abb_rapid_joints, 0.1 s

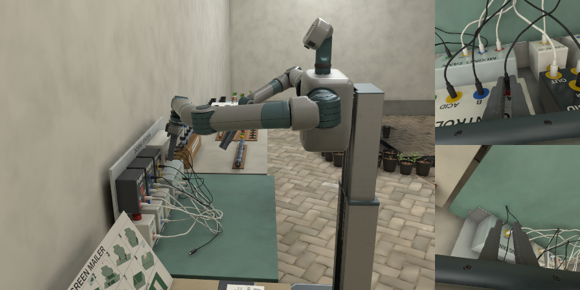R joints 58 88 -81 127 69 -37 9, 497 -399 196, 47 33 -82, -58 82 0, 22. L joints 85 1 -89 69 72 -84 69, 714 -94 244, 24 0 -97, 1 100 0, 11. Torso joints 826. Base. Camera 288 1671 887, 11 -94 -31, -99 -11 -3
T_ROB_R: MoveAbsJ [57.8,88.2,-81.2,126.6,69.2,-36.9,8.7], vmax, fine, tool0;
T_ROB_R: g_MoveTo 21.9;
T_ROB_L: MoveAbsJ [84.8,0.5,-88.7,69.3,71.7,-84.2,69.0], vmax, fine, tool0;
T_ROB_L: g_MoveTo 10.6;
Set_torso [826.5];
Set_base [0.0,0.0,0.0];

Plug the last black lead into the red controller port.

T_ROB_R: MoveAbsJ [57.8,87.9,-81.2,126.1,69.6,-37.0,8.4], vmax, fine, tool0;
T_ROB_L: MoveAbsJ [84.7,-0.5,-88.7,65.5,70.7,-82.7,66.5], vmax, fine, tool0;
T_ROB_L: g_MoveTo 0.0;
Set_base [-0.2,0.0,0.0];
